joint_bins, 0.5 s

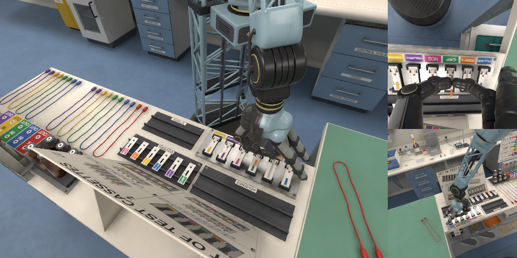R joints 44 35 18 121 -15 25 -53, 559 -252 49, 6 4 -100, 79 61 7, 0, tips 0 -12 158, 30 113 166, 0 9 160, -30 116 164. Torso joints 524. Camera 818 -537 565, -62 22 -75, 40 92 -5

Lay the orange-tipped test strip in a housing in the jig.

112 135 124 120 128 129 141 0 128 128 128 128 128 128 128 128 128 128 128 128 128
